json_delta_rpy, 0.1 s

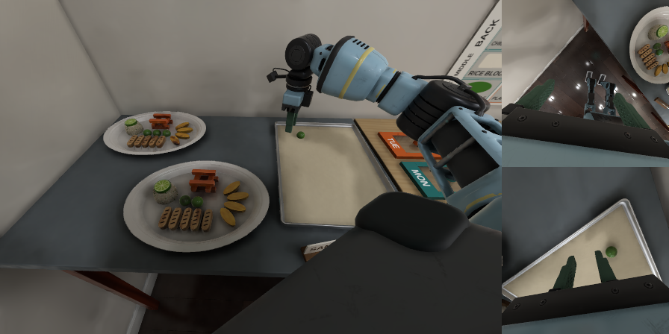R 568 -434 81, -1 0 -100, 55 -83 -1, 36. L 374 256 310, -1 0 -100, 0 -100 0, 110. Base. Head -32 45. Camera 186 -43 424, 60 -37 -71, -53 -85 0

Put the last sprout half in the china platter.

{"right": {"position": {"x": 2.2, "y": -17.8, "z": -4.2}, "rotation": {"roll": 0.0, "pitch": -0.1, "yaw": -2.6}}}
